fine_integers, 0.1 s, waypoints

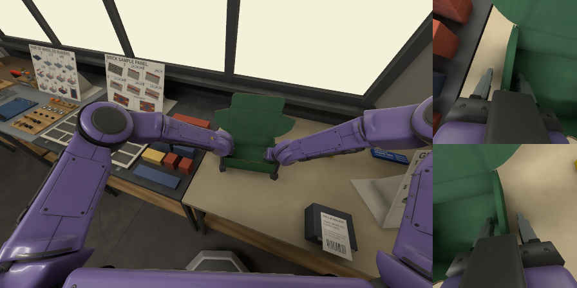R 558 -246 829, 52 -8 -85, -15 -99 0, 52. L 591 -19 829, 52 -8 -85, -15 -99 0, 52. Base. Head 2 50. Camera 127 2 1424, 65 2 -76, 3 -100 0
55784,-24585,82907,29741,-2240,8526,5205,59143,-1889,82908,29725,-2310,8485,5206,0,0,0,295,8681

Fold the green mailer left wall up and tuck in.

55762,-24667,87151,29686,-2215,8606,5205,59123,-1868,87124,29711,-2274,8630,5206,-4,0,-2,255,8553
